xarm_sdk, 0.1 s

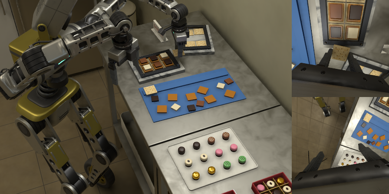R 403 22 315, 0 0 -100, 0 100 0, 110. L 324 493 72, 0 -1 -100, -72 70 0, 49. Base. Camera 1203 -875 1329, -45 57 -69, 81 59 -4
right.set_servo_cartesian([402.9, 22.2, 314.8, 179.9, 0.0, 180.0])
right.set_gripper_position(850)
left.set_servo_cartesian([323.8, 492.6, 71.8, -179.8, -0.3, -134.3])
left.set_gripper_position(378)
base.move(0.0, 0.0, 0.0)

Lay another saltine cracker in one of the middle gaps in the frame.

right.set_servo_cartesian([403.0, 22.3, 314.8, 180.0, 0.0, 180.0])
left.set_servo_cartesian([309.9, 544.9, 71.3, -179.7, -0.3, -136.8])
left.set_gripper_position(354)
